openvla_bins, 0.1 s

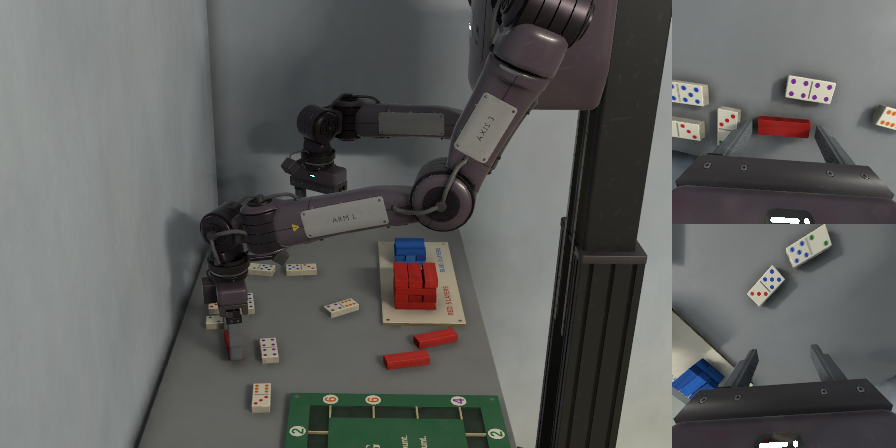R -36 -8 1808, 0 91 41, -83 -23 51, 75. L -177 193 1488, 0 91 42, 21 41 -89, 90. Base. Camera 813, 0 -91 -41

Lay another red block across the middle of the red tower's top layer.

128 128 128 128 128 128 173 128 130 129 128 128 128 169 128 128 128
